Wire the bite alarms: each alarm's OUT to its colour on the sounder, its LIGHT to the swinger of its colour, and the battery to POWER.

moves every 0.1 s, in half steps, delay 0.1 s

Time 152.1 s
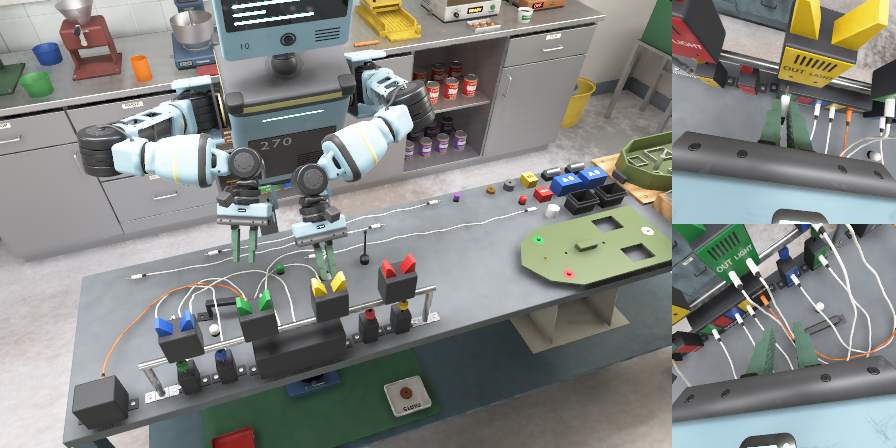C544 R443690424493579439401500511024e370641462 L491698415518579441404500471009e540638496

L501500498
R498500499500500500500 L500500500
R500500500
L501500498
L502500492
L504500487
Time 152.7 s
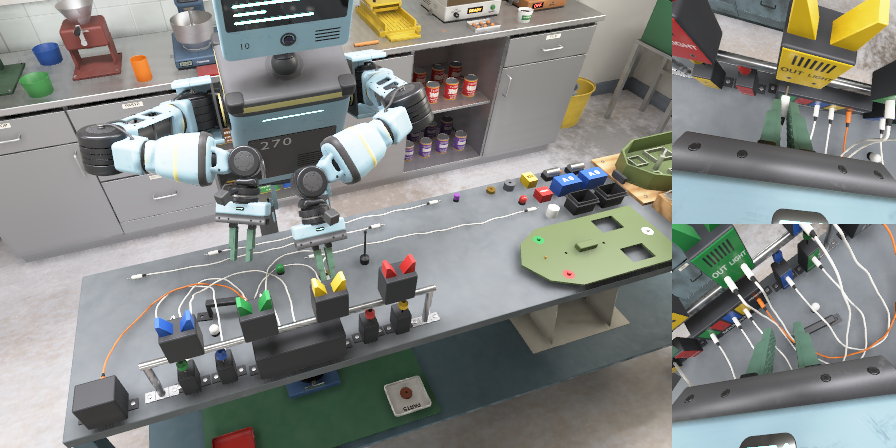C544 R442690424491579439401500514024e370641462 L491699415518579441404500471009e539639495

L505500485
L504500487
L503500489
L503500489
hold
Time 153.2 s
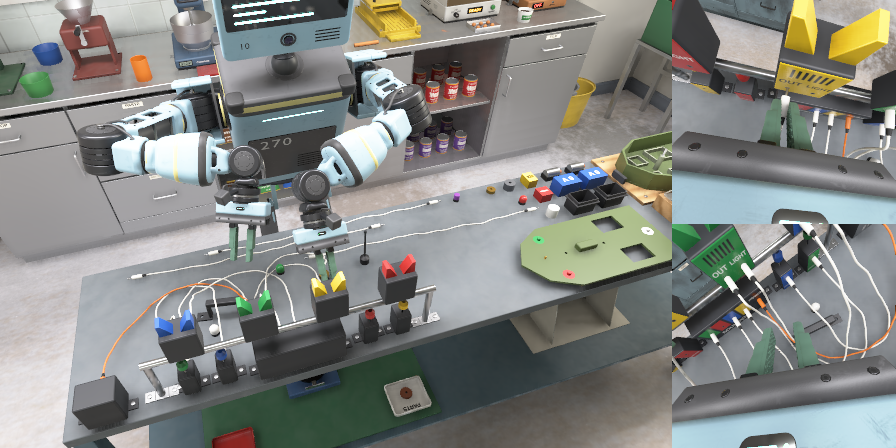C544 R442690424491579439401500514024e370641462 L492699411518579441404500471009e538641495

hold
hold
L505500489
L507498483
L508498481
L508498479
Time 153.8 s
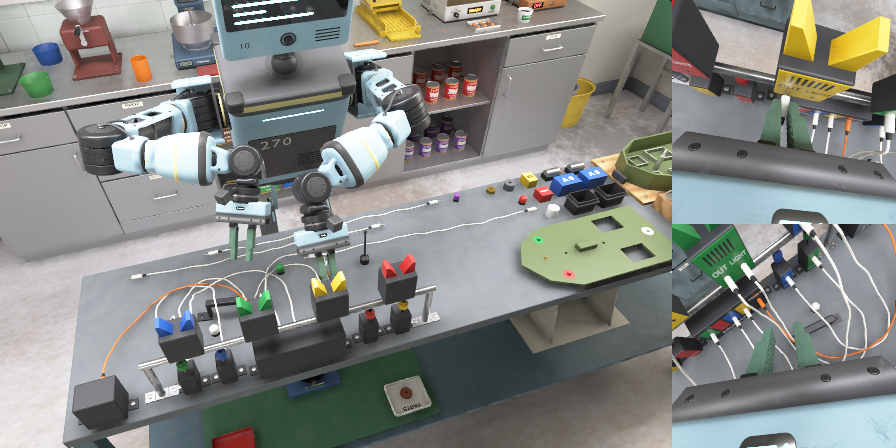C544 R442690424491579439401500514024e370641462 L492699410517580442404500471009e537641494

L512500474
L512500472
L511500476
hold
hold
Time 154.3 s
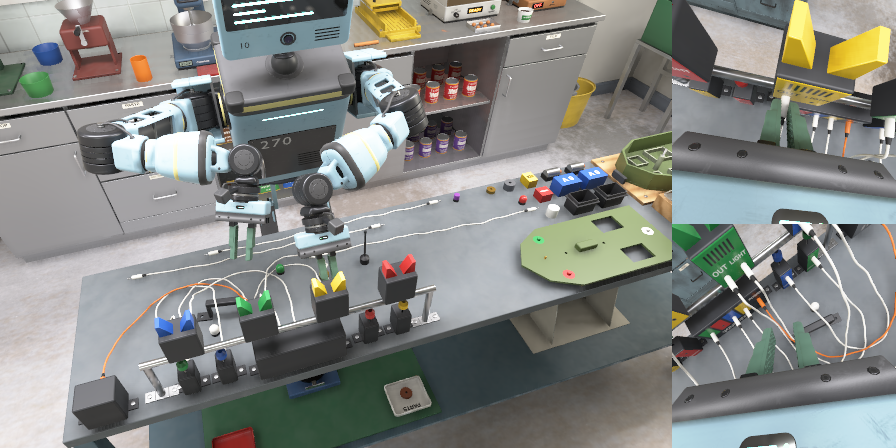C544 R442689424491579439401500514024e370641462 L493699408517580443404500471009e536642494

hold
L505500489
L501500498494500498512
L500500500
hold
hold
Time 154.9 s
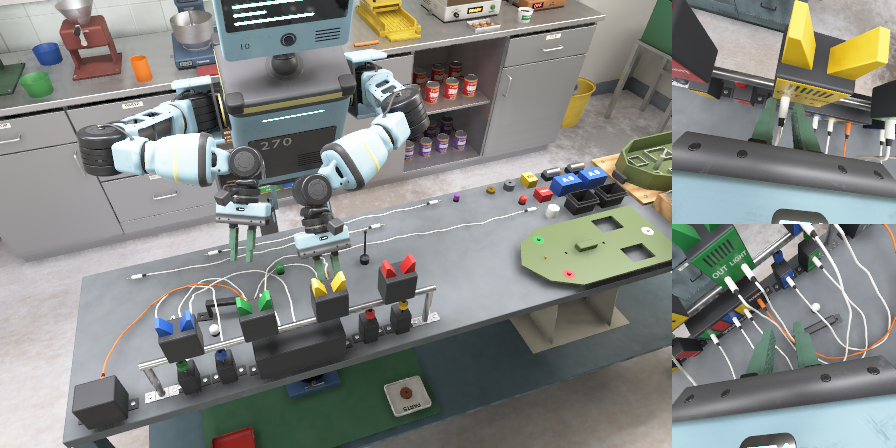C544 R442690423491579439401500514024e370641462 L493699408518579442404500471021e537642494

L499496504
L497482518
L493468538
R498500506501502498500 L497458560502496501500e525454522
R497500510502502499500 L505456575504490501500e527448527
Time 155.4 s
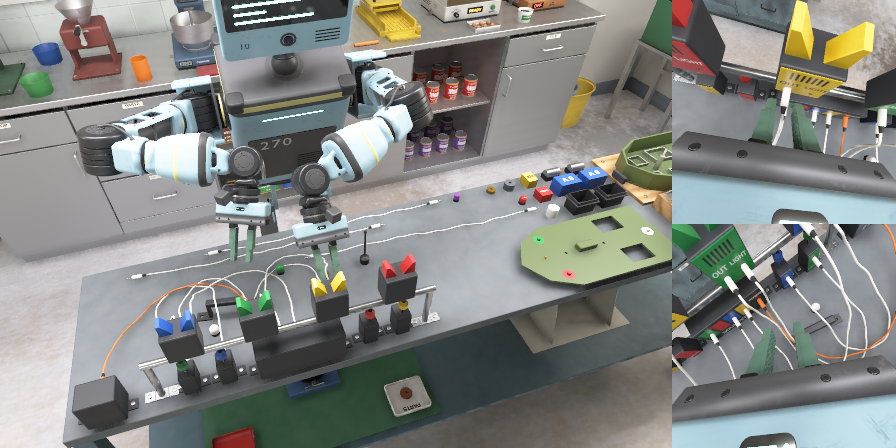C544 R442690424491579439401500514024e370641462 L492694414518579441404500471021e539638495

R495498515504502499500 L523464582506484502500
R494496519506504500500 L539478585508478502500
R495496524509506498500 L552490584507474504500
R494498525509506498500 L559500582507470504503
R493498525509504498500 L564506580509470505500
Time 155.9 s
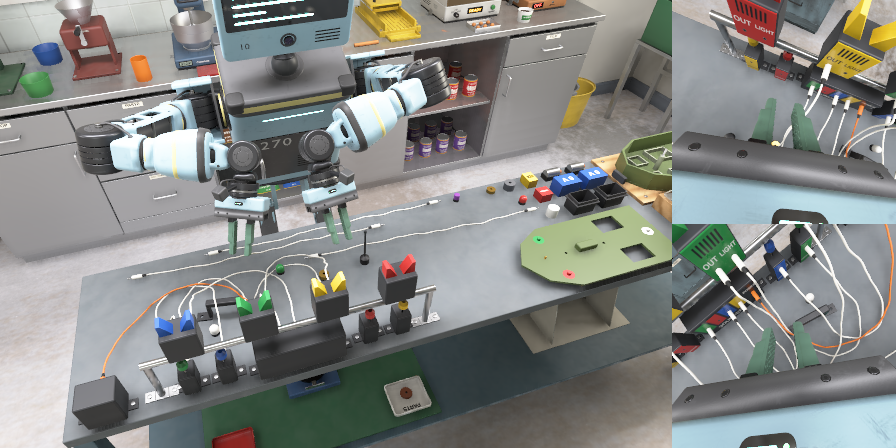C544 R441689429490582444402500518024e369640462 L501687436526582449411499454021e549628503

R491498524509504498500 L564506580509470505500
R493498525509504498500 L562504579509470505500
R493498525509506498500 L561504577509470505500e549490538
R494498521 L553504566507474504500e542490535
R495498515504504499500 L543504552505480504500e533496529
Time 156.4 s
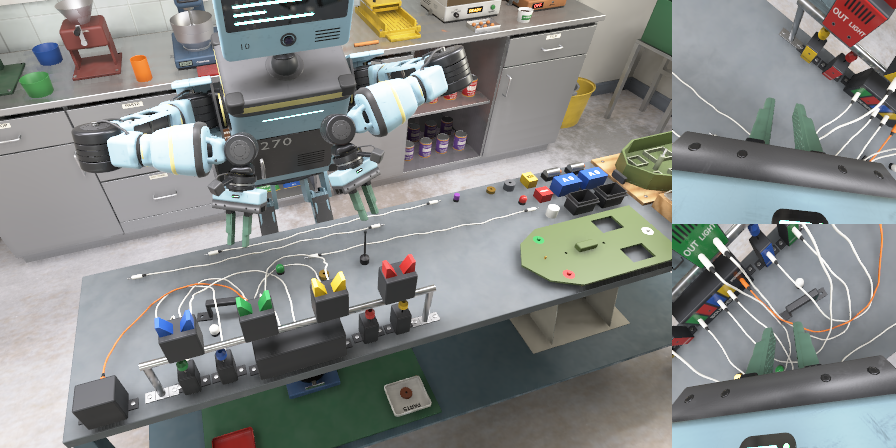C544 R439689435489586451402500522024e367640463 L517688457534586462426499432024e563625512

R497500510504502499500 L522504530503488503500e520500516
hold
L500500500
hold
B499500500
